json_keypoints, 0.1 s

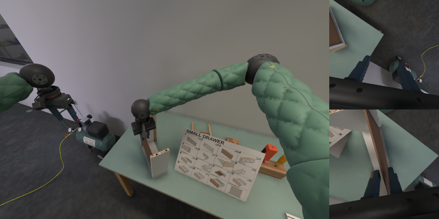R 555 109 284, 6 3 -100, -42 91 0, 19. L 560 467 423, 0 0 -100, 0 100 0, 62. Base. Camera 149 6 802, 78 -1 -62, 0 -100 0
{"right": {"points": [547.5, 105.5, 403.3, 562.9, 91.7, 283.5, 546.8, 127.0, 283.7]}, "left": {"points": [559.9, 466.7, 543.1, 560.1, 507.6, 423.1, 559.7, 425.7, 423.1]}, "base": [0.0, 0.0, 0.000]}

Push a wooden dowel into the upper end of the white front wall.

{"right": {"points": [545.7, 104.6, 433.9, 561.0, 90.7, 314.1, 544.8, 126.0, 314.2]}, "left": {"points": [560.0, 466.8, 542.9, 560.2, 507.7, 422.9, 559.8, 425.8, 422.9]}}
